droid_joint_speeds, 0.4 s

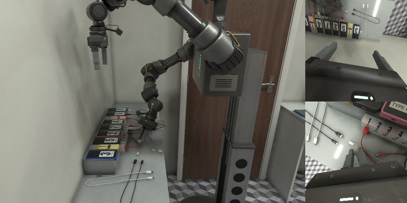R joints 62 14 -109 104 -38 -51 -65, 425 10 880, 37 34 -86, 67 -74 -1, 15. L joints 133 12 -126 80 -74 46 150, 571 183 1339, 0 0 -100, 0 100 0, 110. Torso joints 895. Base. Camera 299 1087 1502, 5 -94 -34, -100 -6 0

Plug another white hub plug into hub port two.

[-0.28, -0.16, 0.38, -0.41, -0.59, -0.41, 0.98, 1.00, 0.00, 0.00, 0.00, 0.00, 0.00, 0.00, 0.00, 0.00, 0.000, 0.000, 0.000, 0.000]
